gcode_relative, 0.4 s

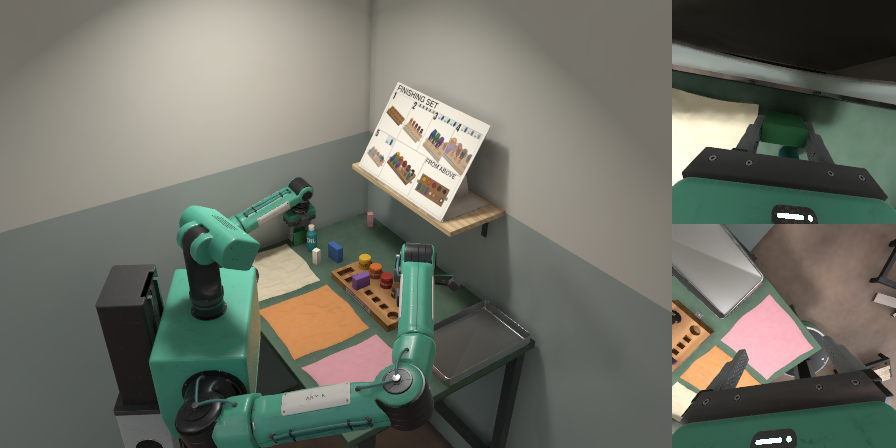R 534 68 266, 0 0 -100, 0 -100 0, 110. L 237 844 41, -7 14 -99, 87 49 1, 56. Base. Camera 299 -1094 1321, 3 84 -54, 100 -5 -1

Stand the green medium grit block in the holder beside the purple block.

T2 G91 G1 X0.9 Y-0.9 Z21.8 A0.0 B0.0 C0.0 S50.6
